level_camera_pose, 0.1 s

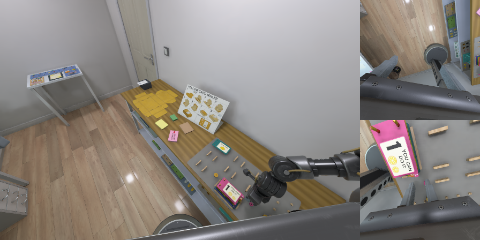R 359 724 148, 0 100 0, 76 0 65, 26. L -501 250 158, 0 100 0, 99 0 12, 110. Base. Head -7 46. Camera 821, 0 72 70, 100 0 0
R590681287500600500576500565026 L375562289500600500599500512110 B500500500 E500500

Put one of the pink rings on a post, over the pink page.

R597688283500600500576500565026 L374563290
